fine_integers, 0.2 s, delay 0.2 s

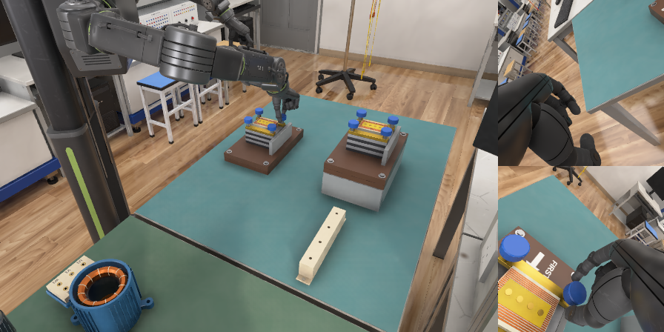R 538 -130 110, 0 -1 -100, 64 77 0, 16, tips 8 19 105, 19 59 105, 5 38 59, -8 34 53, -18 34 47. L 453 289 181, 0 0 -100, -93 38 0, 16, tips 14 -20 90, 14 -59 92, 5 -36 62, -8 -34 55, -18 -33 50. Base. Camera 354 -1074 617, 7 81 -58, 99 -11 -3
53806,-13033,10997,10745,29483,-67,1643,782,1929,10472,1945,5873,10550,518,3792,5850,-794,3416,5312,-1822,3393,4748,45321,28903,18137,-17525,26050,-60,1572,1375,-1952,9014,1399,-5945,9174,550,-3622,6203,-796,-3392,5528,-1821,-3319,4977,0,0,0

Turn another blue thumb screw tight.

53817,-13031,11004,10748,29481,-65,13,882,3857,10268,2018,3882,10129,517,3789,5767,-795,3417,5326,-1809,3392,4751,45337,28907,18124,-17525,26050,-62,1538,1383,-1945,9014,1353,-5883,9169,551,-3622,6212,-796,-3393,5539,-1791,-3314,4925,1,-2,2
